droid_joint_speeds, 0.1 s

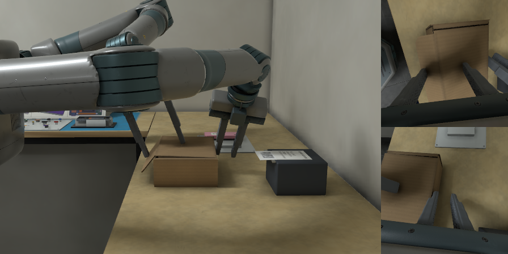R joints 96 17 -93 74 -59 72 -38, 664 54 58, -17 49 -85, 99 4 -17, 30. L joints 115 23 -104 130 85 -78 20, 505 57 68, 36 1 -93, 93 4 36, 87. Torso joints 542. Base. Camera 619 -1018 335, -4 98 -20, 100 4 0

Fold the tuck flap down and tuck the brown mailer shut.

[-0.01, 0.00, 0.00, 0.00, 0.00, 0.00, 0.00, 0.76, 0.03, -0.08, 0.05, 0.17, 0.00, -0.07, 0.23, 0.32, 0.000, 0.000, 0.000, 0.00]
